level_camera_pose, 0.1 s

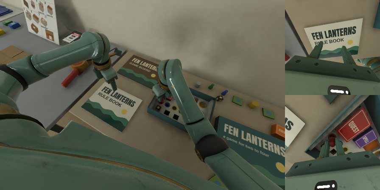R 103 506 297, 1 100 2, 86 -1 51, 20. L -155 434 336, 0 100 0, 62 0 -78, 60. Base. Camera 564, 0 85 53, 100 0 0
R526627324501600502586499551020 L461609334500600500562500422060 B500500500

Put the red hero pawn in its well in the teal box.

R526629324500600502586499551000
